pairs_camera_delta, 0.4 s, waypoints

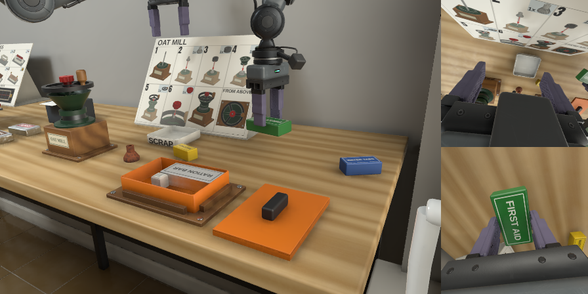R 110 -68 785, 5 94 33, -71 27 -65, 51. L -144 -330 969, 5 94 33, 85 14 -51, 94. Base. Camera 285, -5 -94 -33

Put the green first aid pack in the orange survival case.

R: position x=-65 y=+1 z=-85 rotation rx=-0.3 ry=-4.7 rz=-1.3 grip=-6 | L: position x=+0 y=+0 z=+0 | base forward=+0 left=+0 turn_left=+0.0
